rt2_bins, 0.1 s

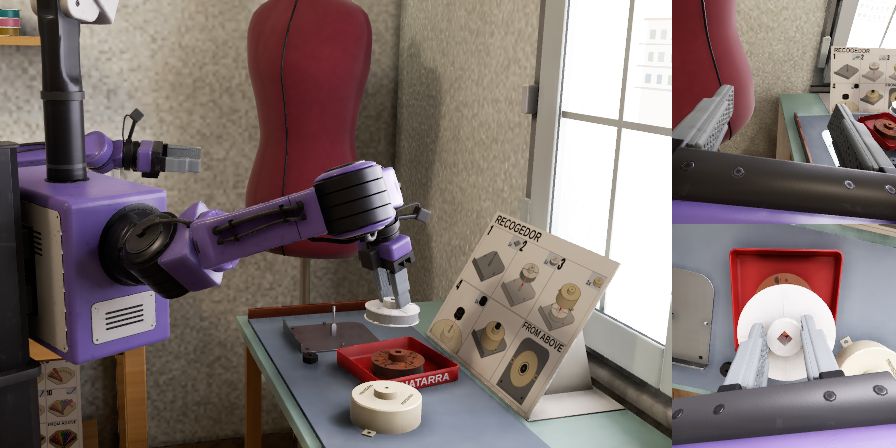R 522 -291 860, 28 -3 -96, -10 -99 0, 34. L 499 281 1044, 81 -59 -7, -59 -80 -12, 94. Base. Camera -565 -1204 1313, 70 68 -22, 70 -71 2

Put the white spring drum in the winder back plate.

0 134 147 128 129 127 138 190 128 128 128 128 128 128 0 128 128 128
